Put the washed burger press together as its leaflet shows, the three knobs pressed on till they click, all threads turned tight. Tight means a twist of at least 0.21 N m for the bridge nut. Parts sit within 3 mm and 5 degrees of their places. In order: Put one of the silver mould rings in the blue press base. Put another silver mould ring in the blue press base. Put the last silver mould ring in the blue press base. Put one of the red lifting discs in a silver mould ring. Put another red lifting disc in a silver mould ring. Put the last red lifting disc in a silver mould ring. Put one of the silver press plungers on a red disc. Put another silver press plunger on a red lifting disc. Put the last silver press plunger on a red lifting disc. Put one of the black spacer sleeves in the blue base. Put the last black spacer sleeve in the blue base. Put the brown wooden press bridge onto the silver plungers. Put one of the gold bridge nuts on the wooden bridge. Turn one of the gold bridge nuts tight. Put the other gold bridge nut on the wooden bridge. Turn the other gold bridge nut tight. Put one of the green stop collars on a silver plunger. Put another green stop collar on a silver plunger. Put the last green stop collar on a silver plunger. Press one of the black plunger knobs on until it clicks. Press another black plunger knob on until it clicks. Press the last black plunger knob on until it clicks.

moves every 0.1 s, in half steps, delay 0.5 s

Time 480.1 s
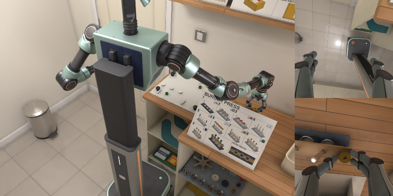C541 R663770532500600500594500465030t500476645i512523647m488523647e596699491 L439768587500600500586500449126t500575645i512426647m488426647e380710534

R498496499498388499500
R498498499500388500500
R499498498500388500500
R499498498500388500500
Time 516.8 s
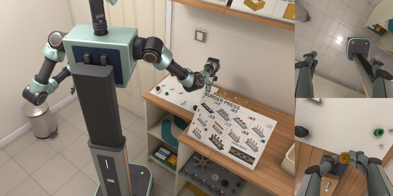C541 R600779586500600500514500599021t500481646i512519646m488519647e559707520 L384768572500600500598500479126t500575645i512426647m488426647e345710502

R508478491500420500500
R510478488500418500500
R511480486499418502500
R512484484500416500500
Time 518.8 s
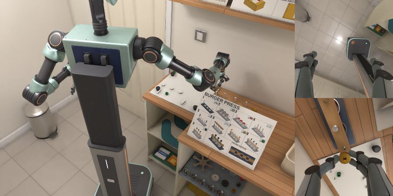C541 R610764576499600500418499443021t500481646i512519646m488519647e569696509 L384768572500600500598500479126t500575645i512426647m488426647e345710502

hold
hold
hold
R498510496
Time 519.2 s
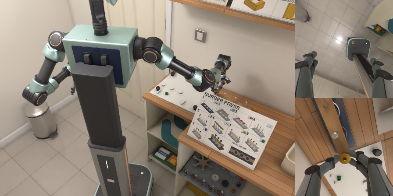C541 R613767573499600499418499443021t500481646i512519646m488519647e569696508 L384768572500600500598500479126t500575645i512426647m488426647e345710502

R498520496
R497514498
R498504499501500498500
R498498499
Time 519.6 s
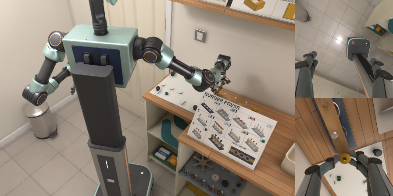C541 R612767573499600499418499443021t500481646i512519646m488519647e569696508 L384768572500600500598500479126t500575645i512426647m488426647e345710502

hold
R498498499500508500500t500512495m500490497
R498498496502546501500t500513495i500490497m500489497
R498498496503586499500
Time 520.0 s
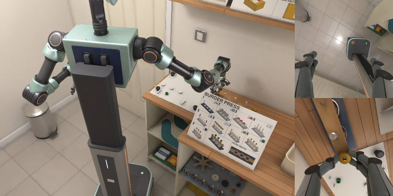C541 R612771573499600499418499443021t500481646i512519646m488519647e568697509 L384768572500600500598500479126t500575645i512426647m488426647e345710502

R498498496501606498500
R498498496500612500500
R498498496500612500500
R497498498500612500500
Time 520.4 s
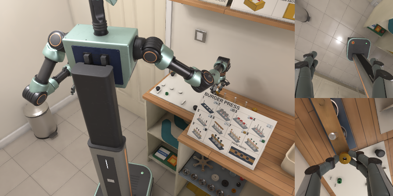C541 R612771573500600500416500445021t500481645i512519646m488519647e568698509 L384768572500600500598500479126t500575645i512426647m488426647e345710502

R497498498500612500500
R497498498502612501500
R497498498502614501500
R497498498500614500500
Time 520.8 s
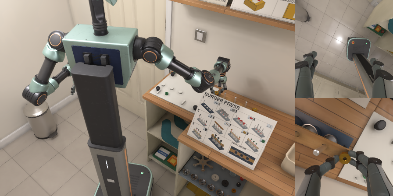C541 R612771573500600500404500527021t500481645i512518646m488519647e568697508 L384768572500600500598500479126t500575645i512426647m488426647e345710502

R498498499500612500500
R498498499500612500500
R498498499500612500500
R498498499500614500500
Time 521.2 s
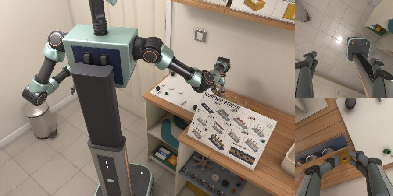C541 R612771572500600501457499590021t500481645i512518646m488519647e568697507 L384768572500600500598500479126t500575645i512426647m488426647e345710502

R498498499500612500500
R498498499500616500500
R498498499500614500500
R500498500500614500500
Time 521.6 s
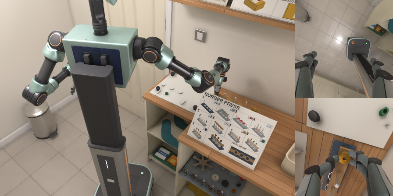C541 R612771572500600500541500591021t500481645i512518646m488519647e568697507 L384768572500600500598500479126t500575645i512426647m488426647e345710502

R500498500500614500500
R499498497501612498500
R499498497501612498500
R501498498500612500500
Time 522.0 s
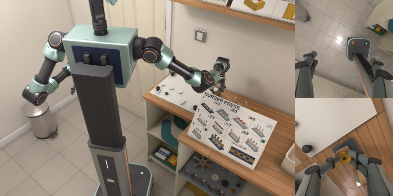C541 R611771573500600500592500539021t500481645i512518646m488519647e568697507 L384768572500600500598500479126t500575645i512426647m488426647e345710502

R499498497502612501500
R499498497500612500500
R499498497500614500500
R499498497500610500500
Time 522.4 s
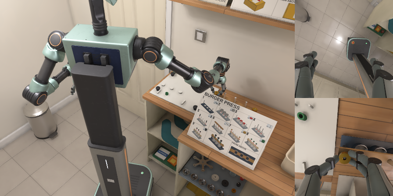C541 R611771573500600500584500446021t500481645i512518646m488519647e568697508 L384768572500600500598500479126t500575645i512426647m488426647e345710502

R499498497500570500500
R499498497500528500500
hold
hold
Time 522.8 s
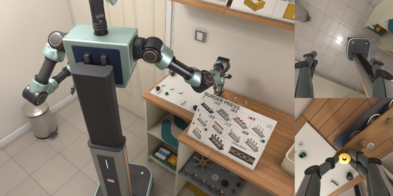C541 R612771573500600500513500401021t500481645i512518646m488519647e568698508 L384768572500600500598500479126t500575645i512426647m488426647e345710502

R498498496501496498500t500511496i500493498m500492497
R498496496501488498500t500504499i500497500m500497499
R497496498500450500500t500499500i500501500m500501500
R497498498500410500500t500498500i500502500m500502500
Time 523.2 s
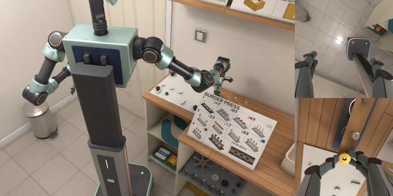C541 R612771573500600500471500404021t500481645i512518646m488519647e568698509 L384768572500600500598500479126t500575645i512426647m488426647e345710502

R497498498500394500500t500497500i500503500m500504500
R497496498500390500500i500503500
R497496498500390500500
R497498498500388500500
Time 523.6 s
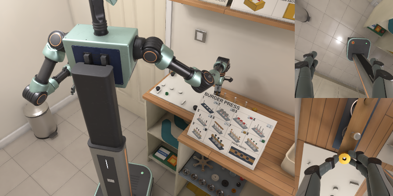C541 R612771573500600500481500402022t500480646i512518647m488519647e568697508 L384768572500600500598500479126t500575645i512426647m488426647e345710502

R497498498500388500500i500501500
R497498498500388500500
R498498499500388500500
R499498497500388500500
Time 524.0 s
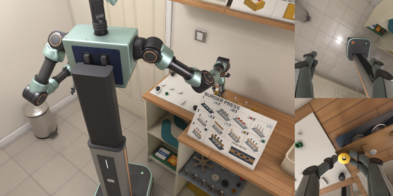C541 R612771573500600500557500418028t500476646i512521647m488522647e568697508 L384768572500600500598500479126t500575645i512426647m488426647e345710502

R498498496500390500500
R498496496500390500500
R499496497500388500500
R499498497500386500500
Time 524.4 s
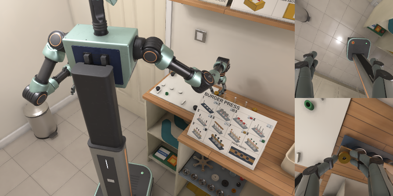C541 R611771573500600500599500489029t500476646i512523647m488523647e568697508 L384768572500600500598500479126t500575645i512426647m488426647e345710502

R498498499500388500500
R498498499500390500500
R501498498501386498500
R501498498501390498500
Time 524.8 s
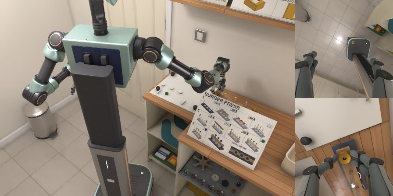C541 R612771572500600500575500566030t500476646i512523647m488523647e568697507 L384768572500600500598500479126t500575645i512426647m488426647e345710502

R499496497498390499500
R498496499498388499500
R497498501500388500500
R499498502500390500500
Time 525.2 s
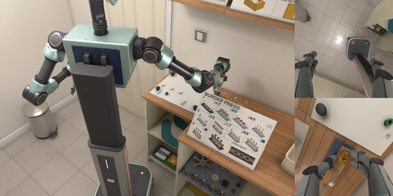C541 R612771573500600500499500600030t500476646i512523647m488523647e568697508 L384768572500600500598500479126t500575645i512426647m488426647e345710502

R500498500500388500500
R498498499500390500500
R498496499500388500500t500504500i500497500m500497500
R497496501500388500500t500506500i500494500m500495500
